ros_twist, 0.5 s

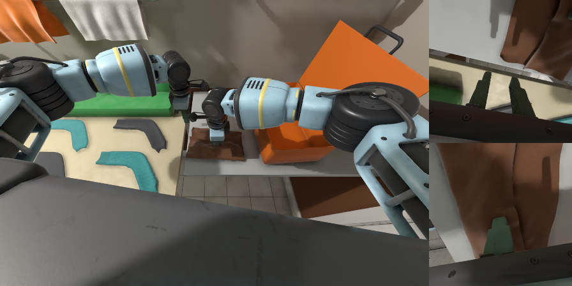R 497 54 813, 0 -1 -100, 98 18 0, 0. L 570 192 865, 0 0 -100, -98 -18 0, 31. Base. Head 9 57. Camera 179 11 1307, 53 9 -84, 16 -99 0

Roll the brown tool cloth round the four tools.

right_twist: {linear: {x: 0.000, y: 0.000, z: -0.005}, angular: {x: 0.00, y: 0.00, z: 0.00}}
right_gripper: {position: 0.000}
left_twist: {linear: {x: 0.000, y: 0.000, z: 0.000}, angular: {x: 0.00, y: 0.00, z: 0.00}}
left_gripper: {position: 0.031}
cmd_vel: {linear: {x: 0.000, y: 0.000}, angular: {z: 0.000}}
head: {pan: 0.00, tilt: 0.00}
